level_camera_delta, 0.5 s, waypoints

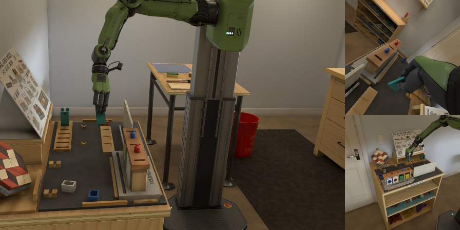R -236 501 1377, -10 99 -6, 27 -3 -96, 4, tips 15 37 125, 21 57 125, 4 56 126, -10 40 66. Base. Camera 701, 3 34 94, 100 -8 0

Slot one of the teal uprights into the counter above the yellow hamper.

R615487460499501506496t501513496i499492497m500495497r500500500 B500500500
